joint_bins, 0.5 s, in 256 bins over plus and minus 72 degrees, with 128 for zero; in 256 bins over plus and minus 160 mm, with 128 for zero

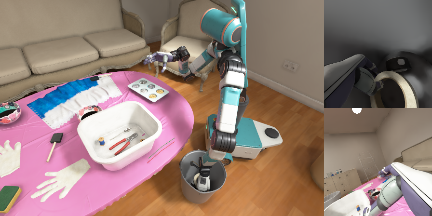R joints 57 11 -41 138 3 -70 85, 560 100 762, 35 86 -37, 91 -21 37, 93, tips 15 -10 122, 21 103 119, 4 105 123, -13 105 119, -28 101 98. L joints 33 55 -94 74 13 -45 156, 181 440 74, -22 -20 -95, -16 -96 24, 10, tips 15 -37 122, 20 -62 122, 4 -62 123, -13 -55 118, -28 -60 108. Torso joints 28. Camera 418 1008 1237, 7 -75 -65, -99 -12 3

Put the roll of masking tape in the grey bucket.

128 128 128 128 128 128 128 255 128 128 128 128 128 128 128 128 128 128 128 128 128 128 128 124 113 134 102 129 139 122 0 128 128 128 128 128 128 128 128 128 128 128 128 128 128 128 128
